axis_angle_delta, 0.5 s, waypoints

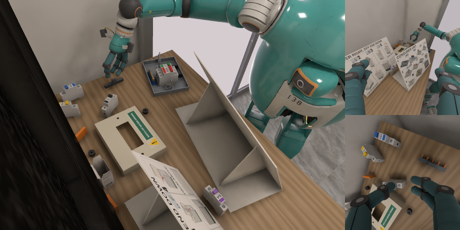R 231 -663 120, 38 -19 -91, -92 5 -40, 31, tips 0 -23 144, 12 24 146, -12 25 146. L 452 116 411, -9 -91 -40, -100 10 1, 126, tips 0 75 145, 12 -74 147, -12 -74 147. Base. Camera 797 -256 739, -60 -17 -78, -36 93 7

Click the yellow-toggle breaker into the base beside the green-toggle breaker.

right position: 11.9 -7.1 0.4; rotation: -0.81 0.19 0.55 36.5; gripper: 3.4; thumb: 0.0 -0.3 0.1; index: 0.0 0.1 0.0; middle: 0.0 0.0 0.1
left position: 0.0 0.0 0.1; rotation: -0.49 -0.86 -0.12 0.1
base: 0.0 0.0 0.0
